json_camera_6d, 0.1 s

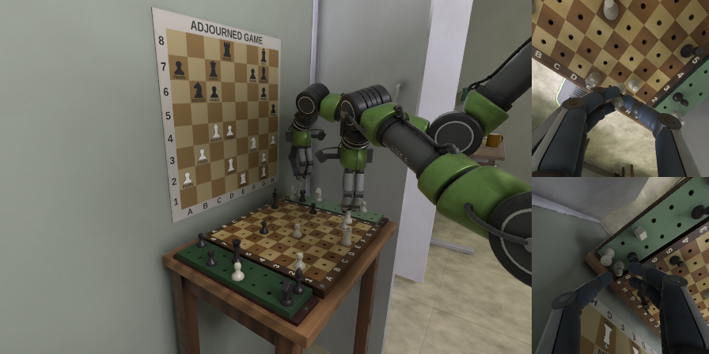R 104 -13 912, 1 96 27, 37 25 -90, 22, tips 0 -20 146, 12 19 147, -12 19 147. L 196 62 683, -1 96 27, 10 -27 96, 3, tips 0 10 145, 12 -9 146, -12 -10 146. Base. Camera 327, 0 -96 -28
{"right": {"position": [0.104, -0.013, 0.912], "rotation": [0.930, -0.103, 0.352, 0.367, 0.246, -0.897], "gripper": 0.022, "thumb": [0.000, -0.020, 0.146], "index": [0.012, 0.019, 0.147], "middle": [-0.012, 0.019, 0.147]}, "left": {"position": [0.196, 0.062, 0.683], "rotation": [-0.995, -0.035, 0.097, 0.102, -0.272, 0.957], "gripper": 0.003, "thumb": [0.000, 0.010, 0.145], "index": [0.012, -0.009, 0.146], "middle": [-0.012, -0.010, 0.146]}, "base": [0.000, 0.000, 0.000]}

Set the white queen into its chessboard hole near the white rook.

{"right": {"position": [0.108, -0.009, 0.940], "rotation": [0.926, -0.105, 0.362, 0.377, 0.255, -0.890], "gripper": 0.022, "thumb": [0.000, -0.021, 0.146], "index": [0.012, 0.019, 0.147], "middle": [-0.012, 0.019, 0.147]}, "left": {"position": [0.224, 0.074, 0.693], "rotation": [-0.992, -0.034, 0.123, 0.127, -0.280, 0.951], "gripper": 0.000, "thumb": [0.000, 0.004, 0.142], "index": [0.012, -0.004, 0.144], "middle": [-0.012, -0.005, 0.144]}, "base": [0.000, 0.000, 0.000]}
